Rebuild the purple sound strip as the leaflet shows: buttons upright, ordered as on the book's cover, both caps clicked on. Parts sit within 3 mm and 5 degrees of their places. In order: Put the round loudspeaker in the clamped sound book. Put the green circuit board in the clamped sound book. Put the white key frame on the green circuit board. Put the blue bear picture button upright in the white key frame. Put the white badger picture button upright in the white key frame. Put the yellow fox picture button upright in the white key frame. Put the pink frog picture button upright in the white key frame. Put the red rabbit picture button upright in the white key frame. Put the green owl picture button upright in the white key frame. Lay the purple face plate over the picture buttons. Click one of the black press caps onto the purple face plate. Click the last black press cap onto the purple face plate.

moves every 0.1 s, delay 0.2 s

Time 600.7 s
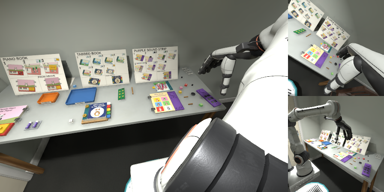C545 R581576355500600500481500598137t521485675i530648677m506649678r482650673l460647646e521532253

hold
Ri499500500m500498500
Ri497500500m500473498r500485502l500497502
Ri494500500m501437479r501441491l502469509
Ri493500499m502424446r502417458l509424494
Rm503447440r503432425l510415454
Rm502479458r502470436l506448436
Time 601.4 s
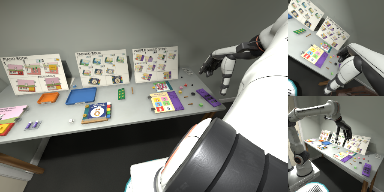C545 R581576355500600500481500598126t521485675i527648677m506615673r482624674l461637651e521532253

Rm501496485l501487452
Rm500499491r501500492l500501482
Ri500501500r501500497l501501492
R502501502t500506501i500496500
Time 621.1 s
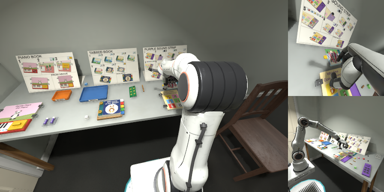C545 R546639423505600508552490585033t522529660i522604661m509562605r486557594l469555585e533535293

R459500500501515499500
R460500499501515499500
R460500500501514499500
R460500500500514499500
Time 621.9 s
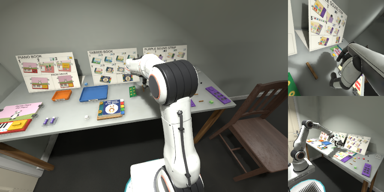C545 R513638423513599510582484555033t522529660i522604661m509562605r486557594l469555585e517542306

R461502500499513499500
R461505500500512499500
R460508500500511499500
R461513500499511499500
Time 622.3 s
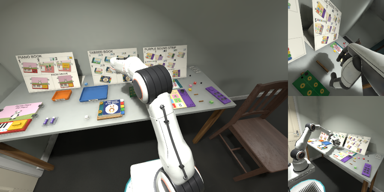C545 R496638423517598508591481537033t522529660i522604661m509562605r486557594l469555585e506551315

R464520500499510499500
R472525500499508500500
R484524499499506500500
R496517499
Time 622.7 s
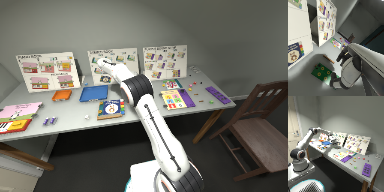C545 R480643423521598505595478521033t522529660i522604661m509562605r486557594l469555585e494567325

R500508499500501501500
hold
hold
R501499500
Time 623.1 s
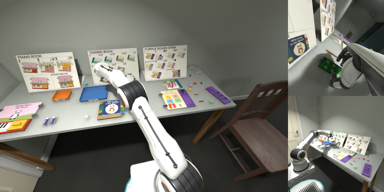C545 R475651423522598504596478515033t522529660i522604661m509562605r486557594l469555585e490575328

hold
R502503499
R504510499499500501500
R505513499
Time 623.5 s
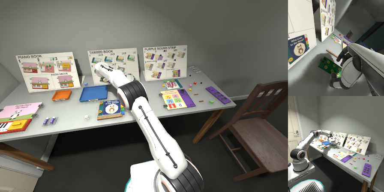C545 R475651423521598504597478515033t522529660i522604661m509562605r486557594l469555585e490575328

R504509499
R503505499
R503506499
R503506499
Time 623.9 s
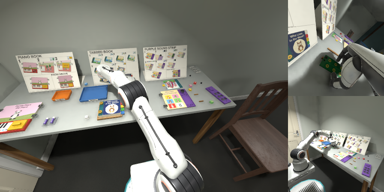C545 R476655423521598503597479515033t522529660i522604661m509562605r486557594l469555585e490576329

R503506499
Rt500498502
hold
hold
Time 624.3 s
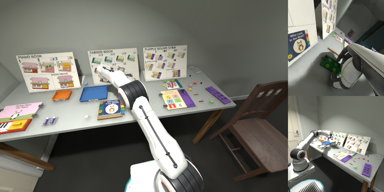C545 R476656424519598503597480515032t522530659i522604661m509562605r486557594l469555585e490575329

Rt502504496i501495495
Rt502505496
Ri501496496
Rt500499502i500499501l501500499
Rt499501502i500496500m500500496r500500497l501501497
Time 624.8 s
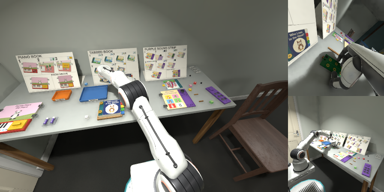C545 R477657423520598503597480515028t523533656i523603658m509562605r486557594l469555585e490575329

Rr500500496l501501496
Rt499503500m500500495r500500496l501501496
Ri501496498m500500495r500500496l501501496
Rr500500496l500501497
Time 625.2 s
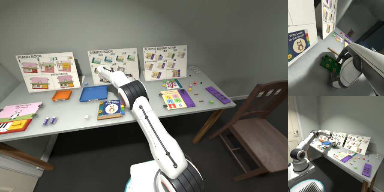C545 R477656424520598503597480515028t523532657i523601658m509562602r486557590l470556582e490575329

Rm500500496r500501496l500501497
Rm500500496r500501496l500501497
R502500498m500501497r499501498
R502497498m500501500r499501500l500500501
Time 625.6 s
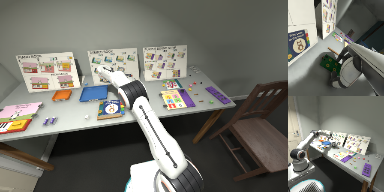C545 R477657424520598503597480515029t523532657i523602658m509562596r486558585l470557577e490576329

R501493499m500500503r499501502
R501490500r500500502l501499502
R501487500t500504498
R502484499
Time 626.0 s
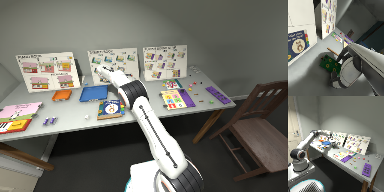C545 R477656423520598503597480515029t523532657i523601657m509563595r486559585l469558577e490575329

R508478497t501505498i501495498m500500499r500501499
R518471496499500501500t501505497i500495498l500500499
R531469493499500502500t501505497i500495498m500500498r500501498
R535478492500500502500t501503500i500497501m500500509r500498508l500498507
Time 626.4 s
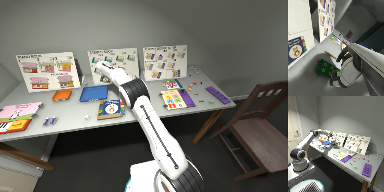C545 R479647423520598503597479515022t523536655i524596656m509562596r486558586l470557578e492572328

R522491494500500501500t501502501i500497502r500498509
Rt501502501i500497501
Rt500503500i500495500
Rt500503500i501495500
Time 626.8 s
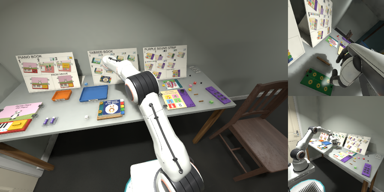C545 R489640421517598503597482516016t524540654i524592657m509562604r486557593l469555584e499561323

R501499499500500500500t500503500i501495500
Rt500503500i501495500
Rt500503500i500495500
Rt500503500i500495500
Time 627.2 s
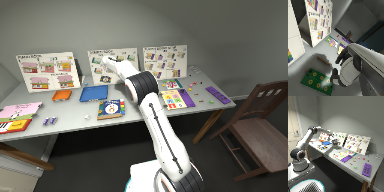C545 R489640421518598503597482516009t524544654i525586657m509562605r486557594l469555585e499561323

Rt500504500i500495500
Rt500504500i501495500
Rt500504500i501495500
Rt500504500i501495500
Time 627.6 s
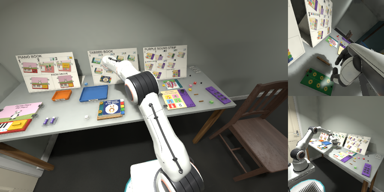C545 R489640420518598503597482516002t524548655i526581657m509562605r486557594l469555585e499561323

Rt500504500i500495500
Rt500504500
R498501500t500497500i499509499
R491505501500499500500t500490500i498516499
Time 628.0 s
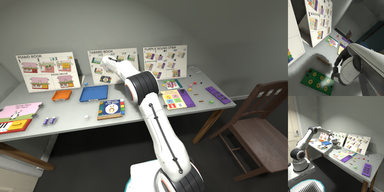C545 R489640420518598503597482516000t524553655i527575657m509562605r486557594l469555585e499561323

R486509502500498499500t500484500i498517499
R484510502501498499500t499484500i498518500
R484510502501498499500t497485506i497515506
R484509502501498499500t498491506
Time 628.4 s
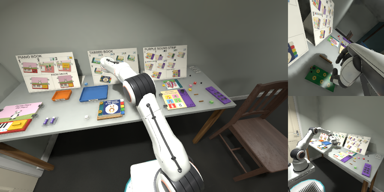C545 R486642421519598503597481517011t524544655i525589656m509562605r486557594l469555585e497563324

R486510502
R489509501t499499501
R492509501t500499500
R493509501
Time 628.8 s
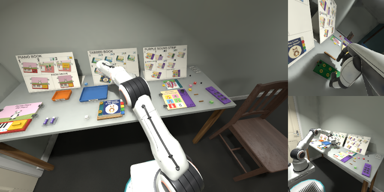C545 R478647422520598504596479519033t522529661i522604662m509562605r486557594l469555585e493569326

R495507501
R498503500
Rt500501500
hold
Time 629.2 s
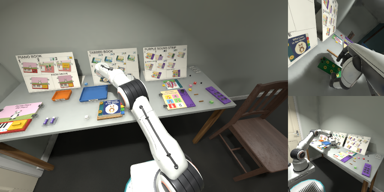C545 R475651423520598504596479519034t522528660i522604662m509562605r486557594l469555585e490573327

hold
hold
R502506499500499500500
R504512499
R504511499
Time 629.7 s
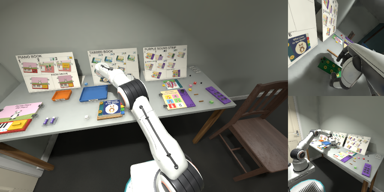C545 R475651423520598504596480519033t522529660i522604662m509562605r486557594l469555585e490573327

R503506500500500501500
R502504500
R502505500t500499500
R502505499
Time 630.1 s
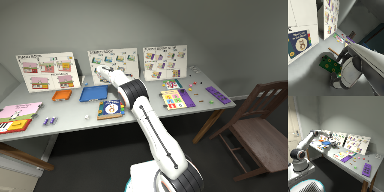C545 R476655423519598504596480520033t522530660i522604662m509562605r486557594l469555585e491573328

Rt501498501
hold
Rt501498502
Rt502501497i501497495
Rt502504496i501495494
hold
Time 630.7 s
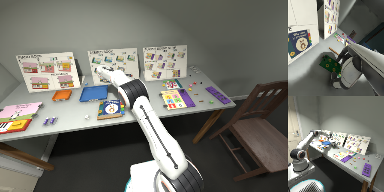C545 R476656423519598504596481520032t521530659i522604662m509562605r486557594l469555585e491573328

Rt500499502i500500501
Rt499500502i500496500m500500499r500500498l501501498
Rt499502501i500495499m500499495r500500496l501501496
R502501499r500500496
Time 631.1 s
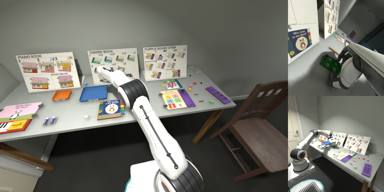C545 R476657423519598504596481520029t523532656i523603657m509562605r486557594l469555585e491573328

Rt500503500i501496498m500500495r500500496l501501496
Rm500500495r500500496l501501496
Rr500500496
Rt499504499m500500496r500501496l500501497
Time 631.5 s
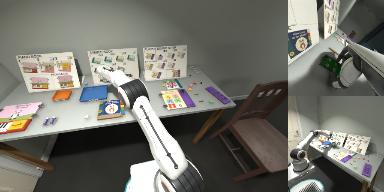C545 R476656423519598504596481520029t523531657i523602658m509561600r486557589l470556581e491573328

Rt499505499i500495498m500501496l500501497
R501498499t500508498i501492497r499501497
R501495499t500509498i502490497m500501497r499501497l500501497
R501493499t500510497m500501497
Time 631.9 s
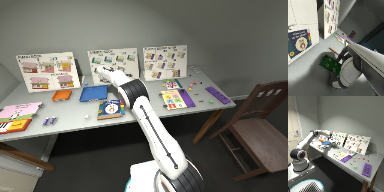C545 R476656423519598504596481520030t523531657i523602658m509562595r486557585l470557577e491573328

R501492499m500501497r500502498l500501498
Rr500502498
hold
R501499499r499502498
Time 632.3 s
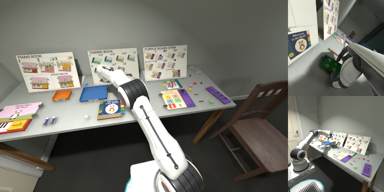C545 R476654423519598504596480520030t523531657i524602657m509563590r486559581l469559573e491572327

hold
hold
hold
R501495500
R501491500
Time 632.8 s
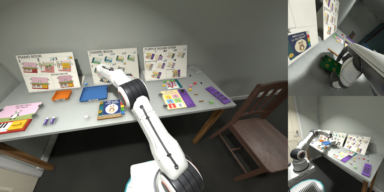C545 R476654423519598504596480520030t523531657i524602657m509564589r485561579l469559572e491572327

R501490499
R502490499
R502487499
R504483499
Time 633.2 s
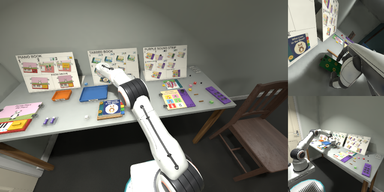C545 R476651423519598504596480520030t523531657i524602657m509564589r485561579l469559572e491572327

R515478496500500501500
R529475493
R543478491500500502500
R549486489500501503500
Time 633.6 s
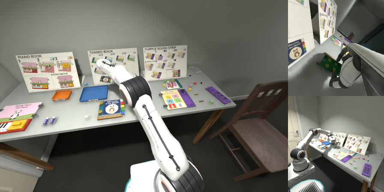C545 R480643422519598504596481520030t523531657i524602657m509564589r485561579l469559572e494568325

R554492488500501503500
R555496487499501503500
R556498487499501503500
R556498487500501503500
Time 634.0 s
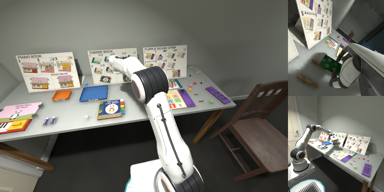C545 R501638418514599504597485520030t523531657i524602657m509564589r485561579l469559572e506553317

R555498487500501503500
R554498487500501502500
R555499488500501502500
R554499488500501503500
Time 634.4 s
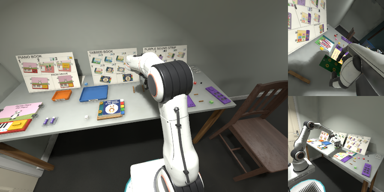C545 R524638413509600503598491519030t523531657i524602657m509564589r485561579l469559572e518543309

R556498487500501503500
R554498487500501503500
R555499487500501502500
R555499488500501502500
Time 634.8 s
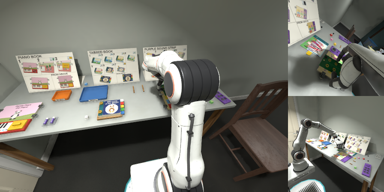C545 R547638408503600503598496518030t523531657i524602657m509564589r485561579l469559572e528538301

R554500488500501502500
R554503487500501502500t501511496i500491497
R551510488
R545515490500501501500
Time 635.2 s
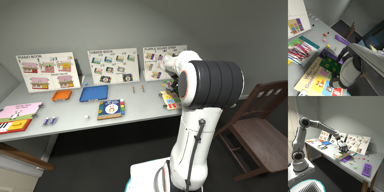C545 R571639403498600502599501517030t523531657i524602657m509564589r485561579l469559572e534536295

R530518493
R515518496
R504512498501500499500
hold
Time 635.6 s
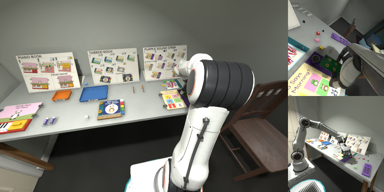C545 R586645399495600502599504516030t523531657i523602658m509564589r485561579l469559572e539536295

hold
hold
R499501499501499498500
R498503498
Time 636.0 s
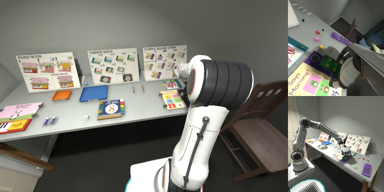C545 R587648399496600503599503516030t523531657i523602658m509564589r485561579l469559572e540536296

R498505498501499499500
R499505499
R500503499
hold
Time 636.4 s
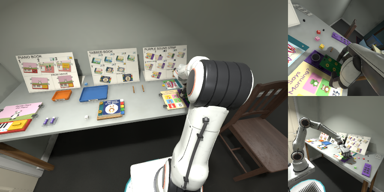C545 R587649399498600504598501518030t523531657i523602658m509564589r485561579l469559572e540536296

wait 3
R500500499
R500503499
R500505499
R500506499
R500506499
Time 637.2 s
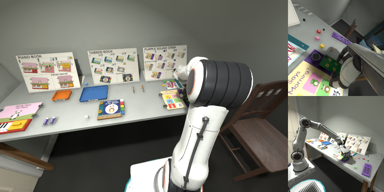C545 R587651398498600504598501518030t523531657i523602658m509564589r485561579l469559572e540536296

R500507499
R500506500
R500503500
hold
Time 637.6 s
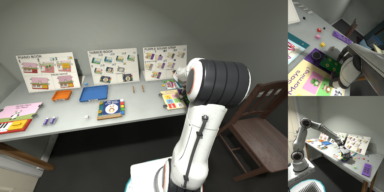C545 R587654398498600504598501518030t523531657i523602658m509564589r485561579l469559572e540537298

hold
Rt500508497i501493498
Rt500503499i500498499
Rt500499501i500500501
Rt499498503i499501503
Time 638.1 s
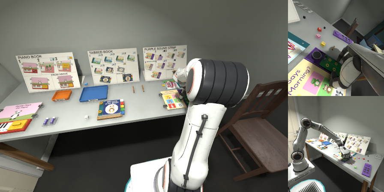C545 R587655399498600504598501518030t523532657i523602658m509564589r485561579l469559572e540537298

Ri499502504
Rt498499502i499502504m500499505r500499502l500499502
Rt499500502
Rt500500501i499503502r500499502l500499502
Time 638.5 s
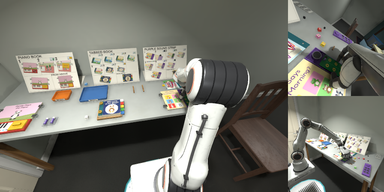C545 R587655399498600504598501518032t522530659i523602660m509564589r485561579l469559572e540537298

Rt500499501i499504502r500499502l501499502
R500502499t499500501
Rt500499501i499505502r500500501
R500500499
R500488499i499506502
